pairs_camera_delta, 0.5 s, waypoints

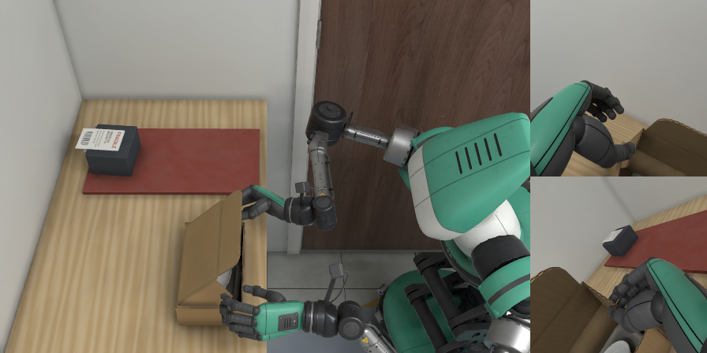R -85 86 1381, -90 44 -6, -38 -69 61, 0, tips 15 36 124, 21 52 125, 4 51 126, -12 58 121, -28 54 109. L -54 231 1168, -74 -24 63, 67 -22 71, 44, tips 15 -16 124, 21 -76 125, 4 -75 125, -13 -78 121, -28 -77 109. Base. Camera 2024, 0 -67 -75

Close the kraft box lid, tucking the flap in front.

R: position x=-1 y=+1 z=+1 rotation rx=+0.0 ry=+0.5 rz=+0.3 grip=-1 thumb thumb_x=+1 thumb_y=+10 thumb_z=-3 index index_x=+0 index_y=-6 index_z=-2 middle middle_x=+0 middle_y=-5 middle_z=-3 ring ring_x=-1 ring_y=+1 ring_z=+0 little little_x=+0 little_y=+0 little_z=+0 | L: position x=-23 y=-57 z=-43 rotation rx=-32.5 ry=+9.6 rz=+1.7 grip=+1 thumb thumb_x=+0 thumb_y=+0 thumb_z=+0 index index_x=+0 index_y=-1 index_z=+0 middle middle_x=+0 middle_y=-1 middle_z=+0 ring ring_x=+0 ring_y=+0 ring_z=+0 little little_x=+0 little_y=-2 little_z=+0 | base forward=+0 left=+0 turn_left=+0.0
